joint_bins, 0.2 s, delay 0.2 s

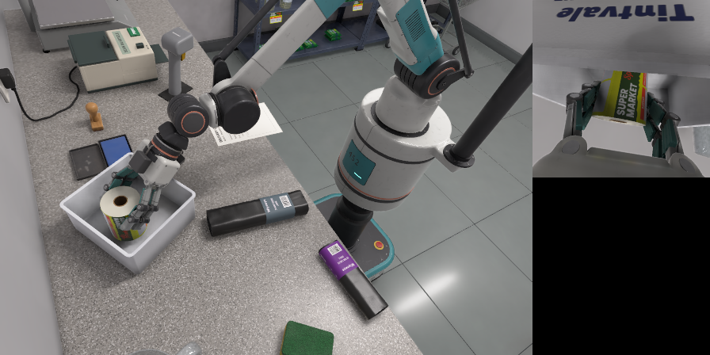R joints 4 46 135 16 47 -23, 881 -8 75, 70 15 -70, -21 98 0, 79. Torso joints 141. Camera 888 479 732, -40 -51 -77, -86 50 12

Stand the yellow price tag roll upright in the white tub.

128 129 128 129 129 129 208 128
